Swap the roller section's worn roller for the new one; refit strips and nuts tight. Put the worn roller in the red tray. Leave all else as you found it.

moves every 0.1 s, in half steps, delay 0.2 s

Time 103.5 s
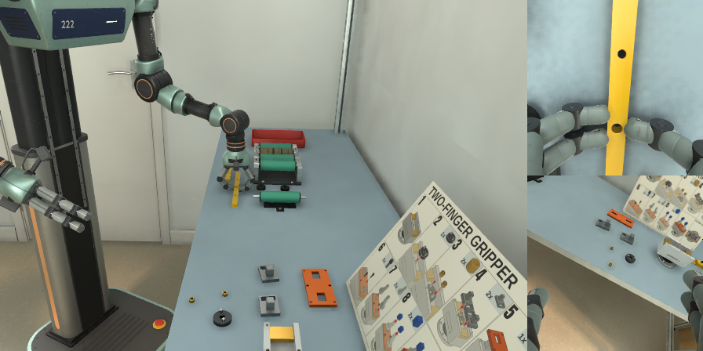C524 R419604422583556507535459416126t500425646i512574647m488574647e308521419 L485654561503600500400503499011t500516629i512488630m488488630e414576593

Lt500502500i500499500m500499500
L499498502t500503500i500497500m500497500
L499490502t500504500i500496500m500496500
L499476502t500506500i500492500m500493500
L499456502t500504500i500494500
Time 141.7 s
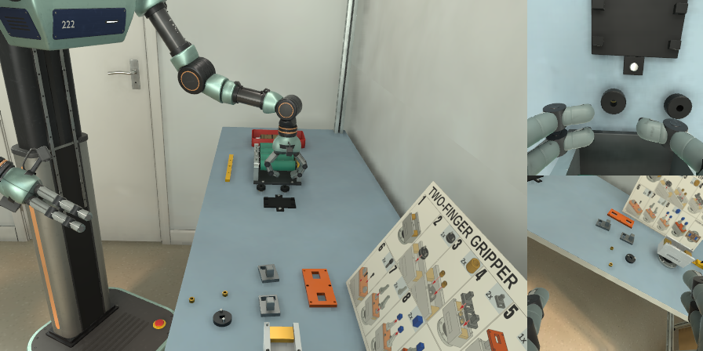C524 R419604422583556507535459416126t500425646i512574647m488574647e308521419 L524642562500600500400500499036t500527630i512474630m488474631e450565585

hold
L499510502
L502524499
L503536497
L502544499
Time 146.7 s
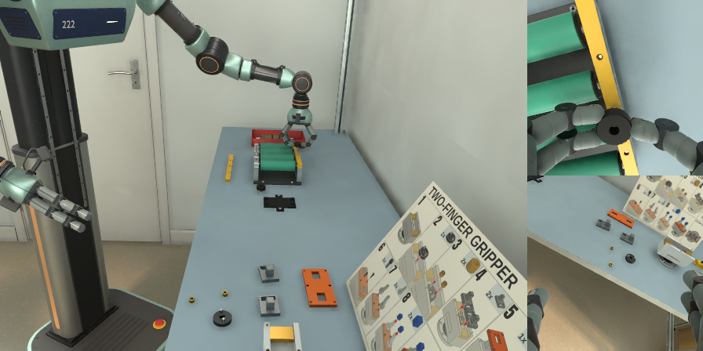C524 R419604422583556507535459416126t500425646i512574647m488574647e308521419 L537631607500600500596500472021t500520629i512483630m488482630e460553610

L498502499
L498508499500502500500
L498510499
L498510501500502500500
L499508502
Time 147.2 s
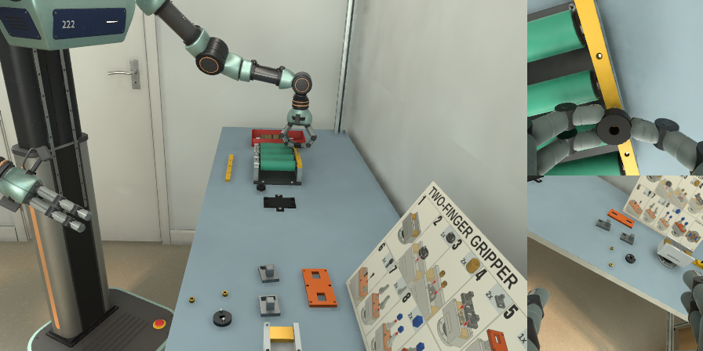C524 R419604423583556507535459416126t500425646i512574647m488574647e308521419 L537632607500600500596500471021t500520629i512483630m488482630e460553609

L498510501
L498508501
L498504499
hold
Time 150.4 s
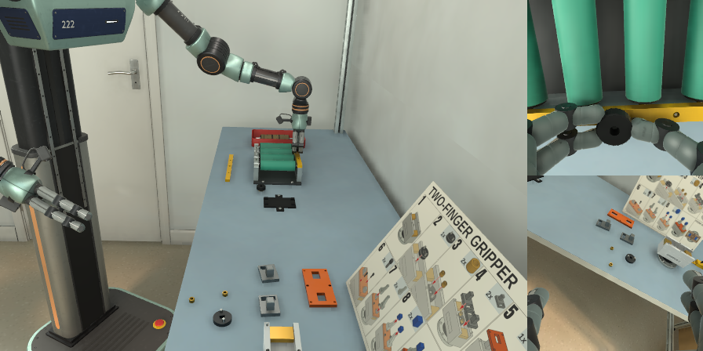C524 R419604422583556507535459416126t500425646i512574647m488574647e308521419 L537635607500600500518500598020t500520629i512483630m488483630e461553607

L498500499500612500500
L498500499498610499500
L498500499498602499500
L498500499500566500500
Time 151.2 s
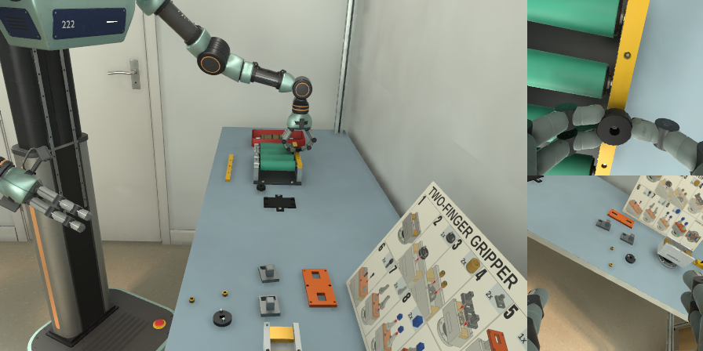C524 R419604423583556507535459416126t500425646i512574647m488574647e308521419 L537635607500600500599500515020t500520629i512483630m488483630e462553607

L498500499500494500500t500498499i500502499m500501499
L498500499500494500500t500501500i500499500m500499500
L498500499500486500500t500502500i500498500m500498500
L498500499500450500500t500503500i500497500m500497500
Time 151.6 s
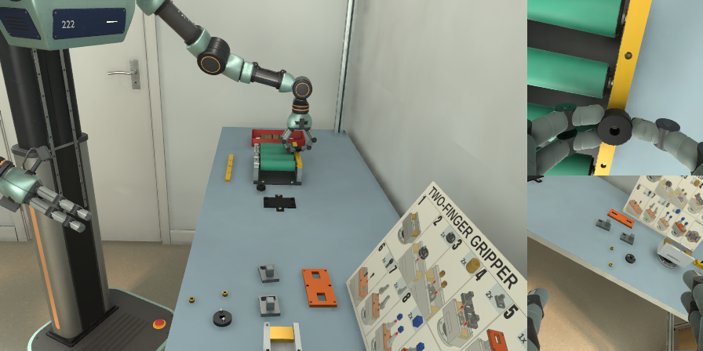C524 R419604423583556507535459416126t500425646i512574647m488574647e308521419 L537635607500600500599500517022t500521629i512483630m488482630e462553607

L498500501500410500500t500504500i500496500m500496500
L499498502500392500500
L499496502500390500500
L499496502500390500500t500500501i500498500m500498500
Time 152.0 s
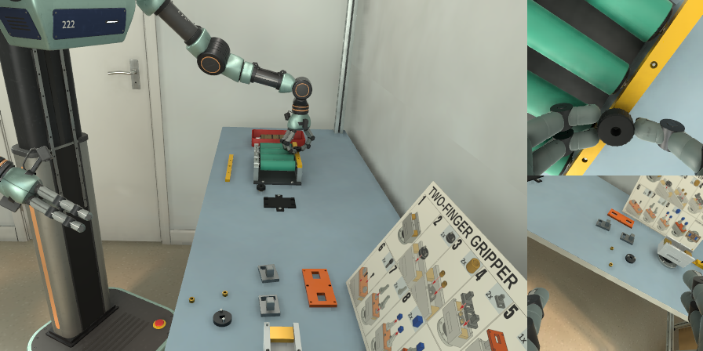C524 R419604422583556507535459416126t500425646i512574647m488574647e308521419 L537636607500600500580501560029t500525629i512479630m488479630e462553607

L498498501500390500500t500499500
L498498501500390500500t500499500
L498498501500388500500i500499501
L498498501500390500500
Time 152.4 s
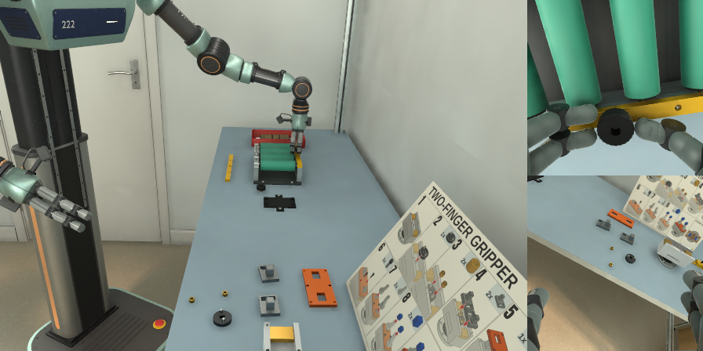C524 R419604423583556507535459416126t500425646i512574647m488574647e308521419 L537635607500600500510500600031t500525630i512477630m488477630e462553607

L498498501500388500500
L499498502500392500500
L500498500500388500500
L498498499500388500500
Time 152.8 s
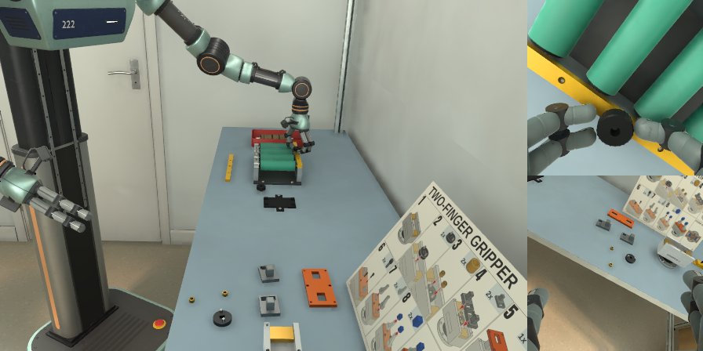C524 R419604423583556507535459416126t500425646i512574647m488574647e308521419 L537635607500600500433500574032t500525629i512476631m488476630e461553607

L498498499500390500500
L498498501500390500500
L498498501500390500500
L498498501500390500500
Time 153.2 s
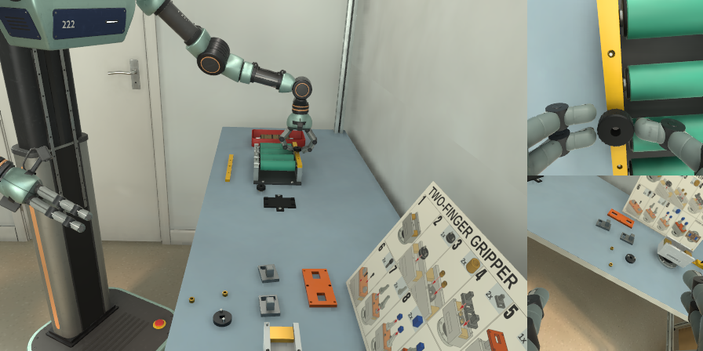C524 R419604423583556507535459416126t500425646i512574647m488574647e308521419 L537635607500600500400500500032t500525629i512476631m488476630e461553607

L498498501500390500500
L498498499500390500500
L500498500500388500500
L500498500500388500500
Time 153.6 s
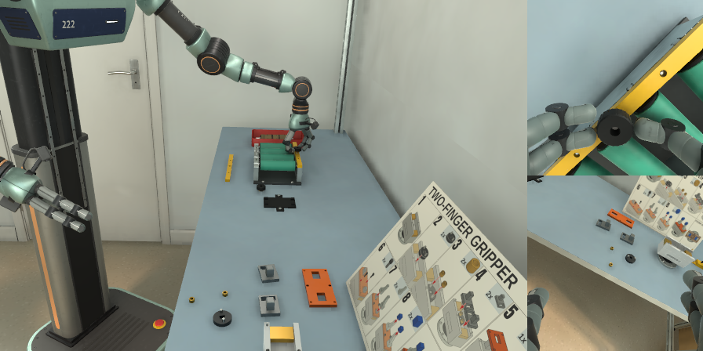C524 R419604423583556507535459416126t500425646i512574647m488574647e308521419 L537635607500600500432500427032t500525629i512476631m488476630e461553607

L498498501500390500500
L498498501500388500500
L498498501500388500500
L498498501501388498500
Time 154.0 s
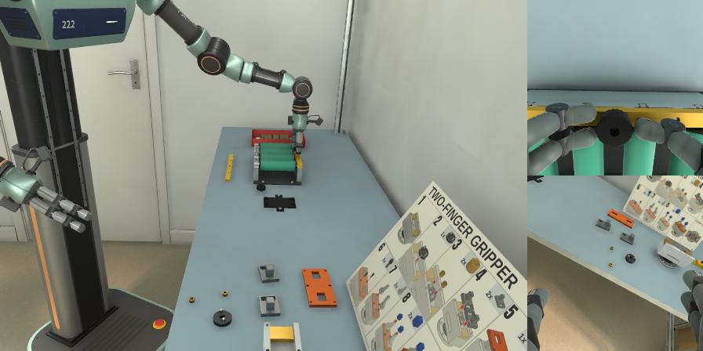C524 R419604422583556507535459416126t500425646i512574647m488574647e308521419 L537635607499600500508500400032t500525629i512476631m488476630e462553607

L498498501500388500500
L498498499500390500500
L500498500500396500500
L498500501500436500500
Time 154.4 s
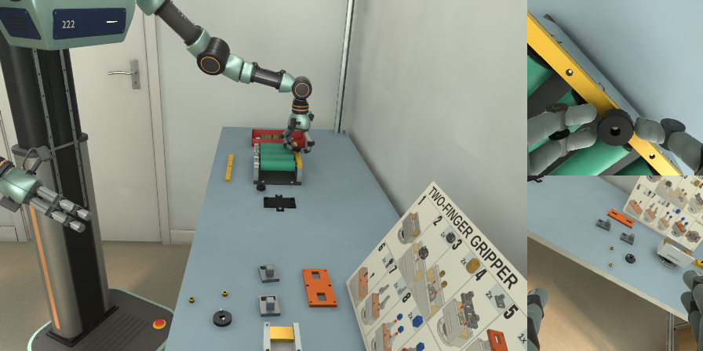C524 R419604423583556507535459416126t500425646i512574647m488574647e308521419 L537635607500600500580500440032t500525629i512476631m488476630e461553607

hold
L498498501
L498498499500500500500
hold
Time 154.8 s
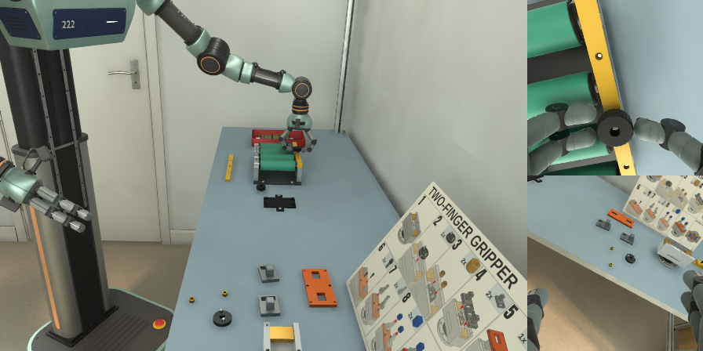C524 R419604423583556507535459416126t500425646i512574647m488574647e308521419 L537635607500600500597500475032t500525629i512476631m488476630e461553607

hold
L499498502500502500500t500496500i500505500m500504500
L499496502500504500500t500495500
L498496501500506500500t500495500i500505500m500505501
L498496501500506500500t500499500i500505500m500505501
L498496501500506500500t500502500i500505500m500505500
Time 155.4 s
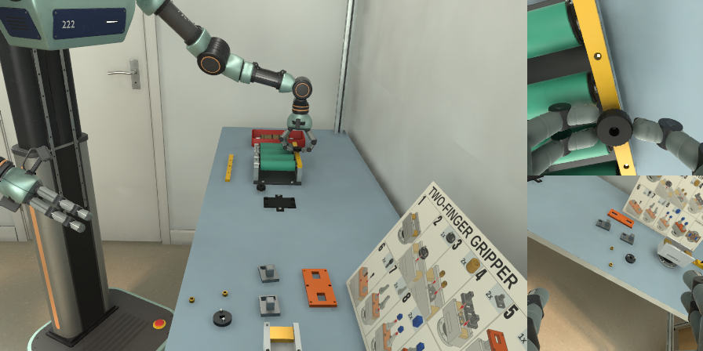C524 R419604422583556507535459416126t500425646i512574647m488574647e308521419 L538635607500600500596500474026t500522630i512479631m488479630e462553607

L498496501500512500500t500500499i500501499m500501499
L500498500501550498500t500496497i500502498m500502498
L500498500499588498500t500492496i500504497m500504497
L500498500500606500500i500505497
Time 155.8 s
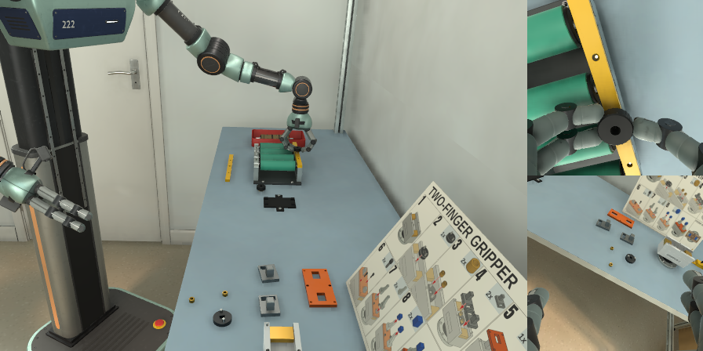C524 R419604423583556507535459416126t500425646i512574647m488574647e308521419 L537635607499600500595501468024t500523630i512482631m488482631e461553607

L499498502500610500500t500492497i500507497m500506498
L498496501500612500500
L498496501500612500500
L499498502500610500500
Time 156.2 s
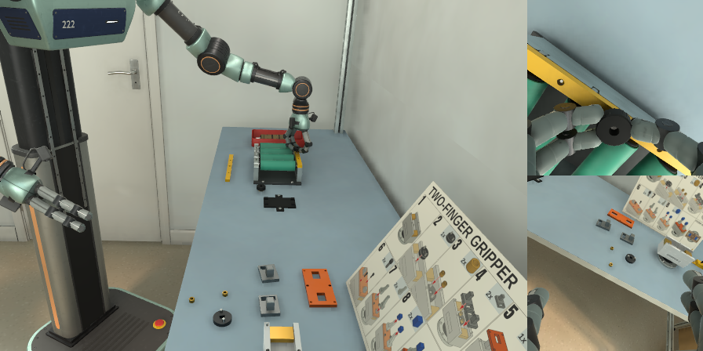C524 R419604423583556507535459416126t500425646i512574647m488574647e308521419 L537635607500600500549500413021t500520629i512482630m488482630e461553607

L499498502500612500500
L499498502498610499500
L499498502498610499500
L499498502501608498500
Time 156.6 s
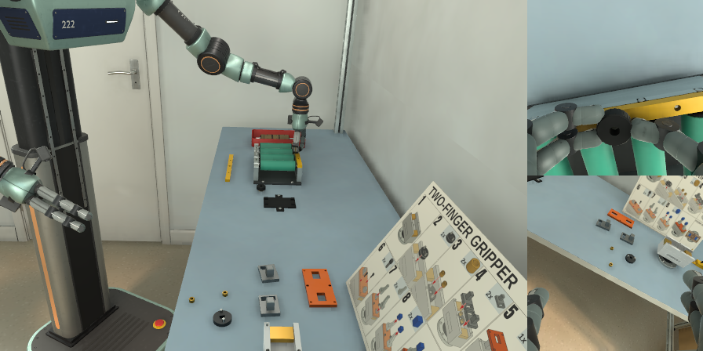C524 R419604422583556507535459416126t500425646i512574647m488574647e308521419 L537635607500600500468500405021t500520629i512483630m488483630e462553607

L499498502501612498500
L499498502500610500500
L499498502500610500500
L500498500500612500500
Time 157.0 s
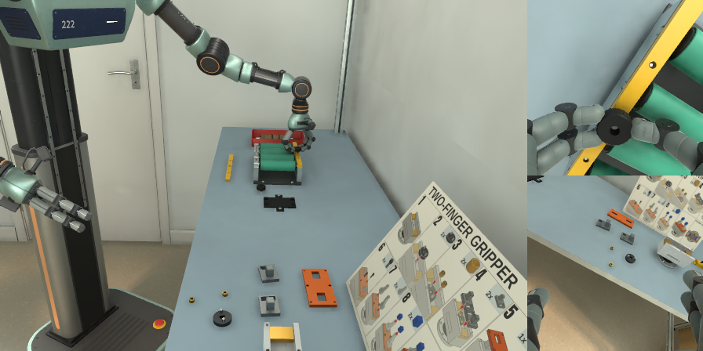C524 R419604422583556507535459416126t500425646i512574647m488574647e308521419 L537635607500600500408500460021t500520629i512483630m488483630e461553607

L500498500500610500500
L500498500500610500500
L500498500500612500500
L500498500500612500500
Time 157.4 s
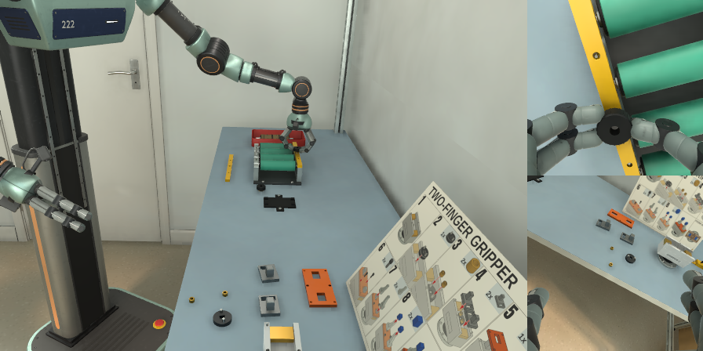C524 R419604423583556507535459416126t500425646i512574647m488574647e308521419 L537635607500600500408500539021t500520629i512483630m488483630e461553607

L500498500500610500500
L500498500500612500500
L500498500500612500500
L500498500500610500500
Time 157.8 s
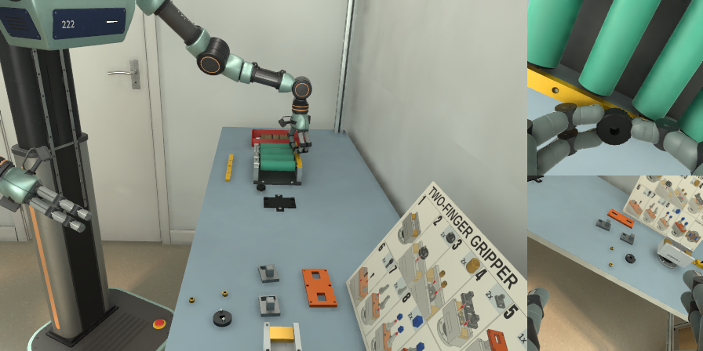C524 R419604423583556507535459416126t500425646i512574647m488574647e308521419 L537635607500600500467500594021t500520629i512483630m488483630e461553607

L500498500500612500500
L500498500500610500500
L498498499500612500500
L498498499500612500500
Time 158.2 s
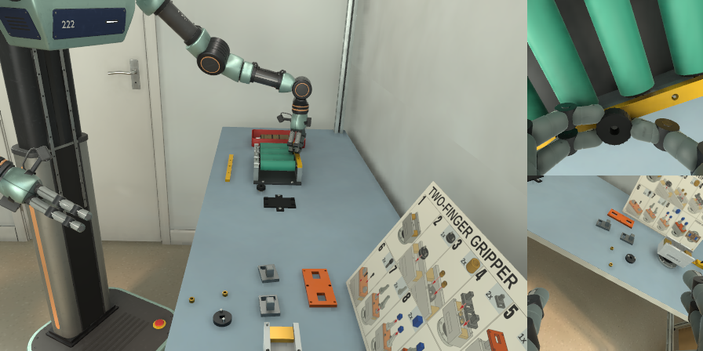C524 R419604423583556507535459416126t500425646i512574647m488574647e308521419 L537635607500600500548500588021t500520629i512483630m488483630e461553607

L498498499500602500500
L498498499500564500500
L498498501500524500500
hold
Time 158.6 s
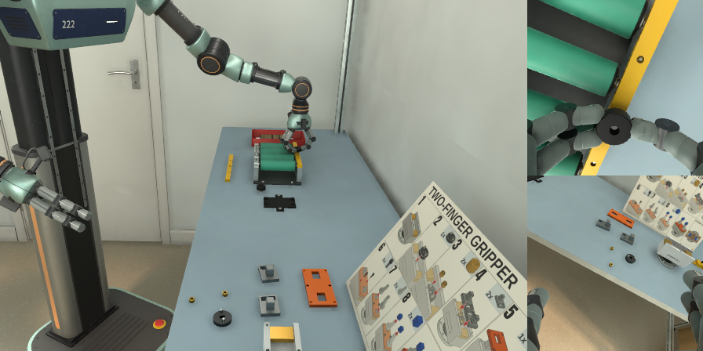C524 R419604423583556507535459416126t500425646i512574647m488574647e308521419 L537635607500600500597500526021t500520629i512483630m488483630e461553607

hold
L498498499500498500500t500495498i500505498m500505498
L498498499500496500500t500498499i500502499m500502499
L498498499500494500500t500501500i500499500m500499500
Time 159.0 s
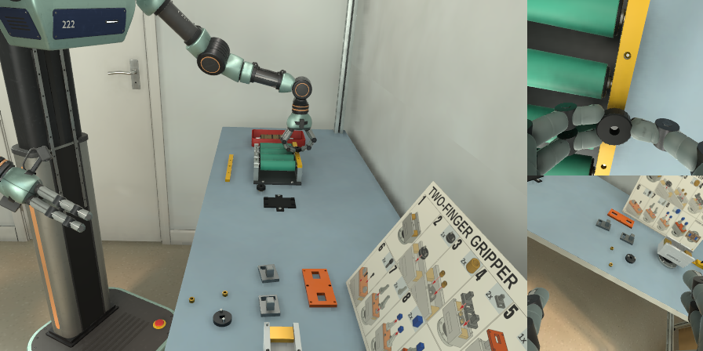C524 R419604423583556507535459416126t500425646i512574647m488574647e308521419 L537635607500600500599500515021t500520629i512483630m488483630e461553607

L500498500500486500500t500502500i500498500m500498500
L500498500500450500500t500503500i500497500m500497500
L498498501500412500500t500504500i500496500m500496500
L498498501500392500500i500496500
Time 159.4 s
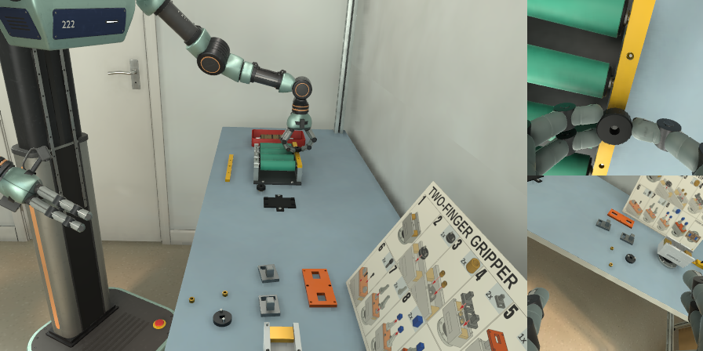C524 R419604423583556507535459416126t500425646i512574647m488574647e308521419 L537635607500600500598500521024t500522629i512481631m488481631e462553607

L498498501500392500500m500497500
L498498501500388500500
L498498501500390500500t500499500
L498498501500390500500t500499500
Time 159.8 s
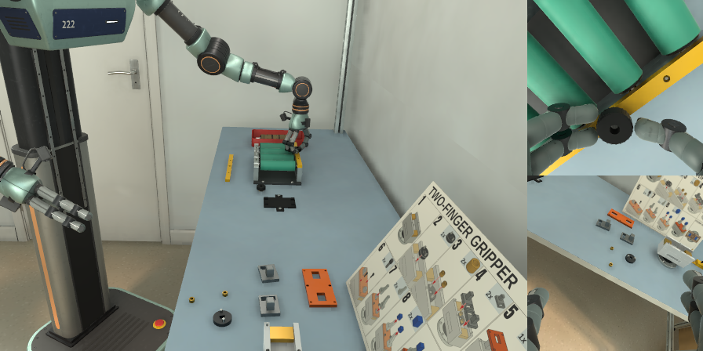C524 R419604422583556507535459416126t500425646i512574647m488574647e308521419 L538635607500600500558500581031t500526629i512477631m488477631e461553607

L499498502500390500500
L499498502500390500500
L498498499500388500500
L498498499498390499500
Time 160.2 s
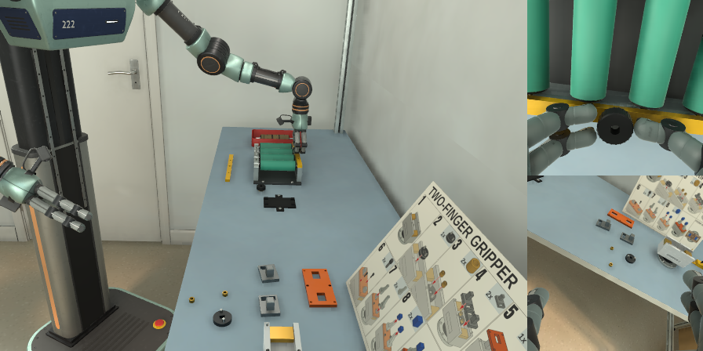C524 R419604423583556507535459416126t500425646i512574647m488574647e308521419 L537635607500600500480500598031t500525629i512476631m488476631e462553607

L498498501498390499500
L498498501500388500500
L498498501500390500500
L498498499500388500500
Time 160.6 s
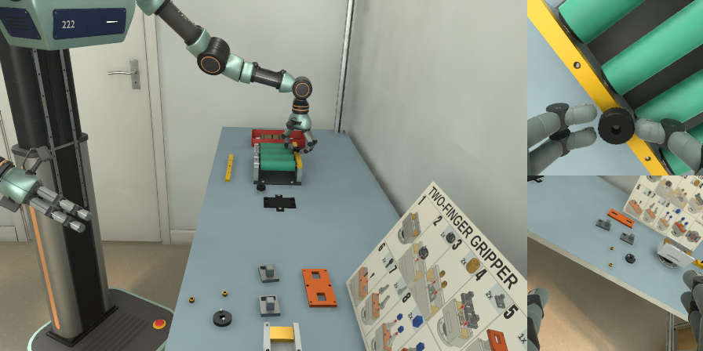C524 R419604422583556507535459416126t500425646i512574647m488574647e308521419 L538635607500600500414500551031t500525629i512476631m488476631e462553607

L498498501500390500500
L498498499500388500500
L499498502500390500500
L499498502500390500500
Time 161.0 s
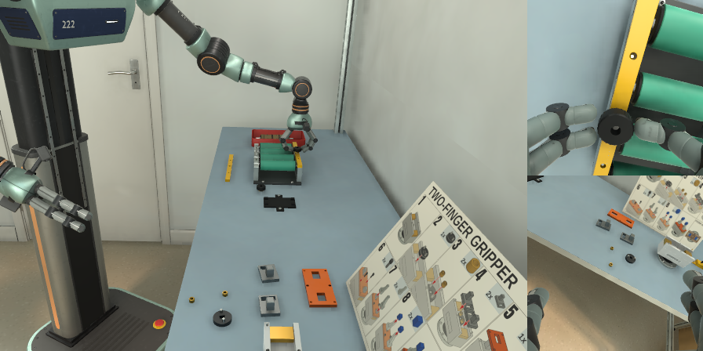C524 R419604423583556507535459416126t500425646i512574647m488574647e308521419 L537635607500600500405500470031t500525629i512476631m488476631e461553607

L498498501500390500500
L498498499500390500500
L498498499500388500500
L498498499500388500500
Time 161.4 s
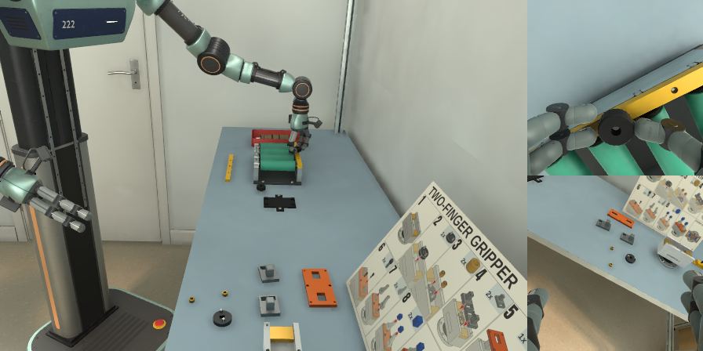C524 R419604423583556507535459416126t500425646i512574647m488574647e308521419 L538635607500600500457500410031t500525629i512476631m488476631e462553607

L498498501500388500500
L498498501500390500500
L498498501500390500500
L498498501500388500500
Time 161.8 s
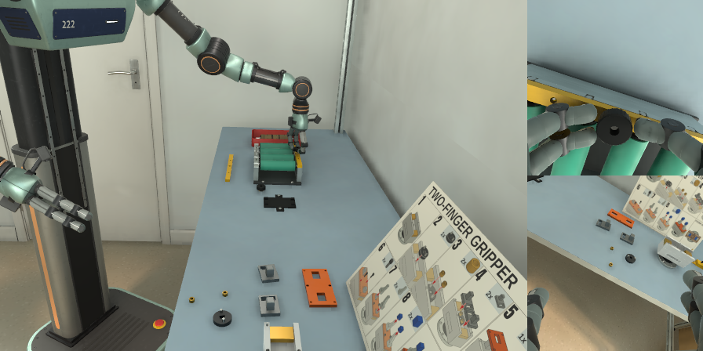C524 R419604423583556507535459416126t500425646i512574647m488574647e308521419 L537635607500600500539500408031t500525629i512476631m488476631e462553607

L499498502500398500500
L499498502500434500500
L498498499500476500500
hold
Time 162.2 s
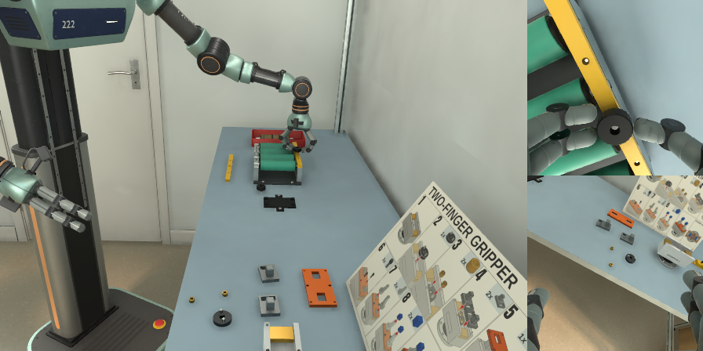C524 R419604423583556507535459416126t500425646i512574647m488574647e308521419 L537635607500600500593500464031t500525629i512476631m488476631e462553607

hold
L498498501500504500500t500496500i500504500m500504500
L498498501500506500500t500495500i500505500m500505500
L499498502500506500500i500505500m500505500
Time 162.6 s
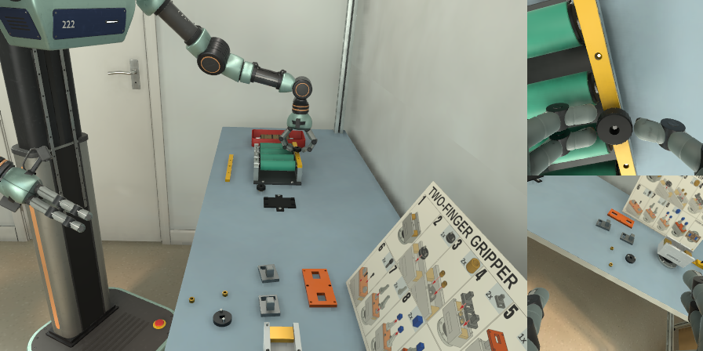C524 R419604423583556507535459416126t500425646i512574647m488574647e308521419 L537635607500600500597500474031t500525629i512476631m488476631e462553607

L499498502500504500500t500502500i500505500m500505500
L498498499500504500500i500505500m500501500
L498498501501512498500t500500499i500501499m500501499
L500498500499550498500t500495498i500503498m500503498
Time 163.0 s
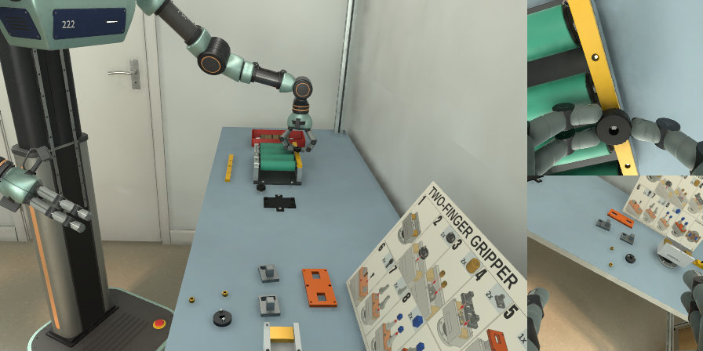C524 R419604422583556507535459416126t500425646i512574647m488574647e308521419 L538635607500600500596500471024t500522629i512481631m488481631e462553607

L500498500500590500500t500493497i500504497m500505497
L500498500500608500500t500495498i500504498m500504498
L499498502500610500500
L498498501500612500500t500495498i500505497m500505498
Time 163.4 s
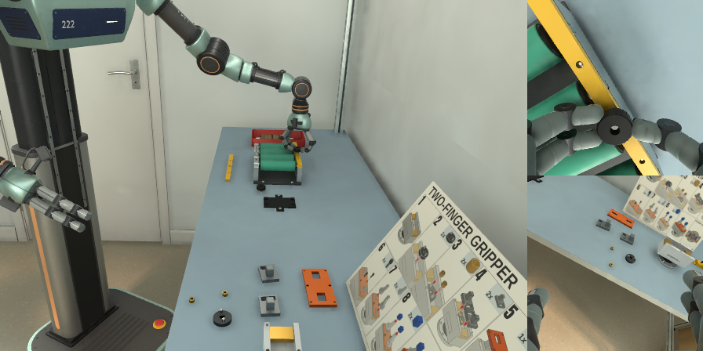C524 R419604423583556507535459416126t500425646i512574647m488574647e308521419 L537635607500600500579500439022t500521629i512482630m488482630e461553607

L498498501500612500500
L499498502500608500500
L499498502500610500500t500493497i500507498m500506498
L499498502500610500500
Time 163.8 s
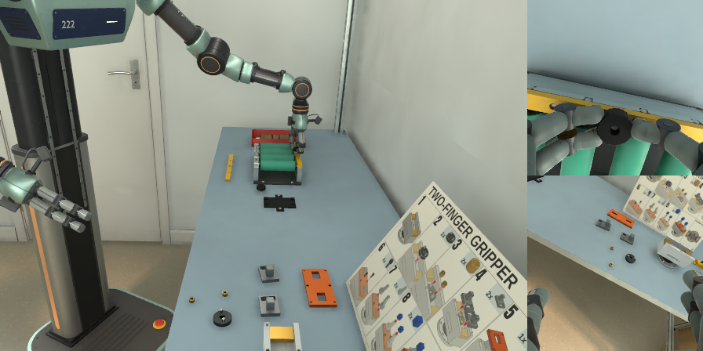C524 R419604422583556507535459416126t500425646i512574647m488574647e308521419 L537635607500600500508500400021t500521629i512483630m488483630e462553607

L499498502498608499500
L500498500498608499500
L498498501500610500500
L498498501501610498500
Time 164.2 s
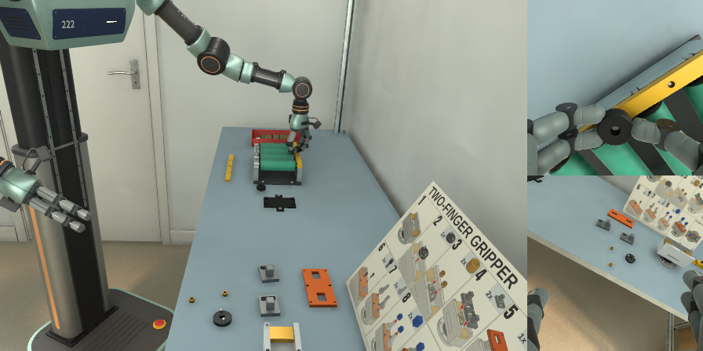C524 R419604422583556507535459416126t500425646i512574647m488574647e308521419 L537635607500600500432500427021t500521629i512483630m488483630e462553607

L499498502500610500500
L499498502500610500500
L499498502500610500500
L499498502500610500500
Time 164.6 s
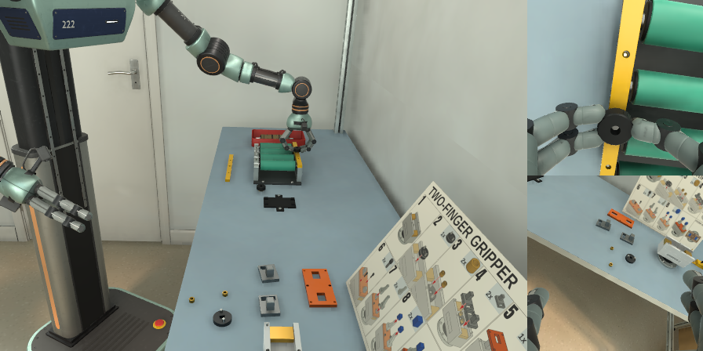C524 R419604422583556507535459416126t500425646i512574647m488574647e308521419 L537635607500600500400500500021t500521629i512483630m488483630e461553607

L499498502500610500500
L499498502500612500500
L499498502500610500500
L499498502500610500500
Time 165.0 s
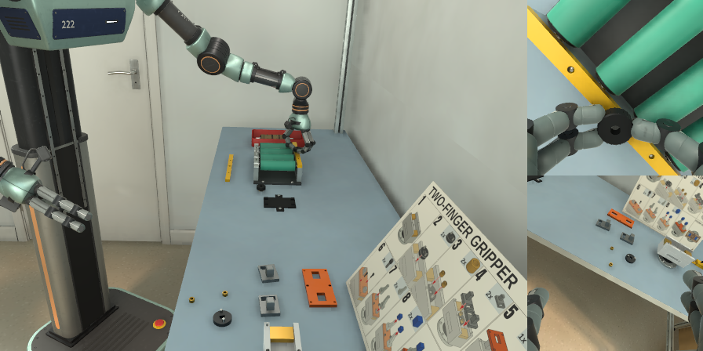C524 R419604422583556507535459416126t500425646i512574647m488574647e308521419 L537635607500600500433500574021t500521629i512483630m488483630e462553607

L499498502500610500500
L499498502500612500500
L500498500500612500500
L500498500500612500500
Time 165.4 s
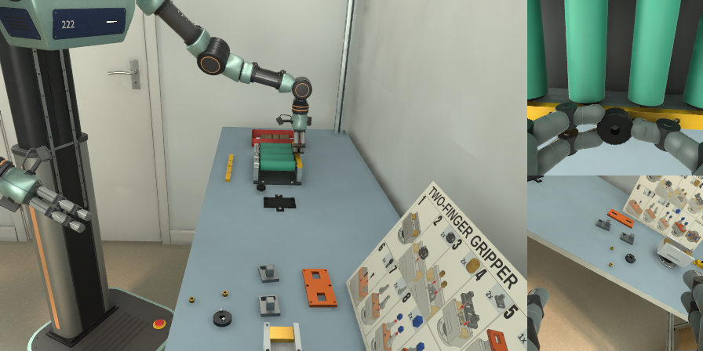C524 R419604422583556507535459416126t500425646i512574647m488574647e308521419 L537635607500600500508500600021t500521629i512483631m488483630e462553607

L500498500498610499500
L500498500498610499500
L499498502500604500500
L500498500501564498500
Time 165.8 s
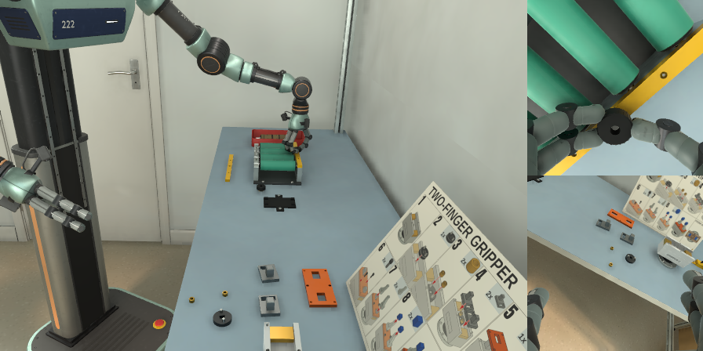C524 R419604423583556507535459416126t500425646i512574647m488574647e308521419 L537636607500600500579500561021t500521629i512483631m488483630e462553607

L500498500500524500500
L500498500500504500500
hold
Lt500494498i500505498m500504498
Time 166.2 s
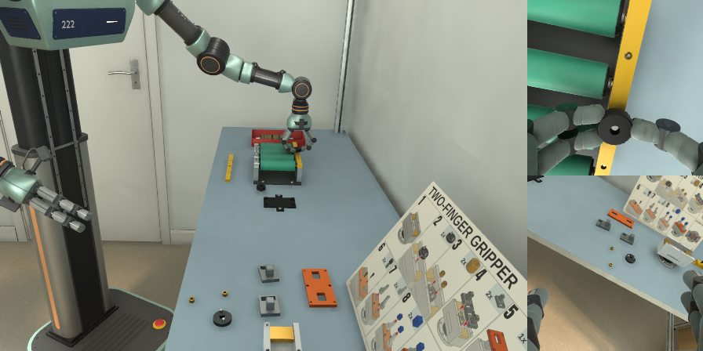C524 R419604423583556507535459416126t500425646i512574647m488574647e308521419 L537636607500600500599500516021t500521629i512483631m488483630e462553607

L500498500500498500500t500498499i500502499m500502499
L500498500500494500500t500501500i500499500m500499500
L498498499500494500500t500502500i500498500m500498500
L498498499500486500500t500504500i500497500m500497500
L498500501500450500500t500505500i500496500m500496500
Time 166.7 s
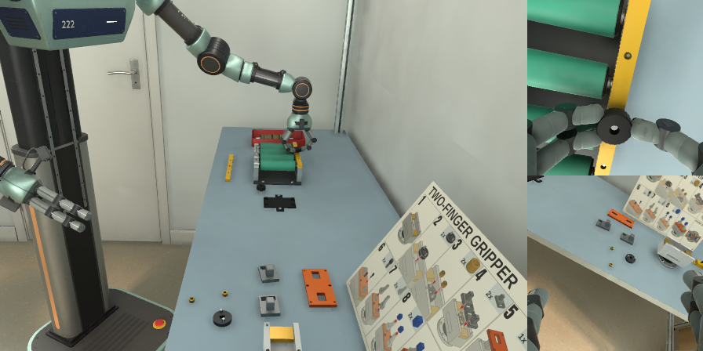C524 R419604423583556507535459416126t500425646i512574647m488574647e308521419 L537635607500600500599500517022t500521629i512482631m488482630e462553607

L498500501500410500500t500503500
L498498501500394500500t500501500i500497500m500497500
L498498501500390500500
L498498501500390500500
